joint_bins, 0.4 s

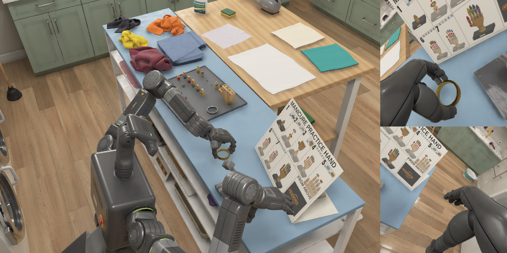R joints 156 69 -85 94 -83 109 -154, 411 -402 322, 0 0 -100, 100 0 0, 96, tips 15 -12 123, 21 106 124, 4 106 125, -13 107 122, -28 104 102. L joints 134 26 -97 112 81 -84 88, 495 37 121, 1 0 -100, -100 -3 -1, 53, tips 15 -11 124, 24 -79 125, 6 -79 125, -10 -42 58, -22 -41 53. Torso joints 145. Base. Camera -13 -940 1296, 26 69 -68, 92 -40 -5

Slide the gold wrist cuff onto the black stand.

128 128 128 129 128 128 128 255 128 128 128 128 128 128 128 128 128 128 128 128 128 128 128 128 72 135 86 135 121 141 101 128 128 128 128 128 128 128 128 128 128 128 128 128 128 128 128 128 128 128
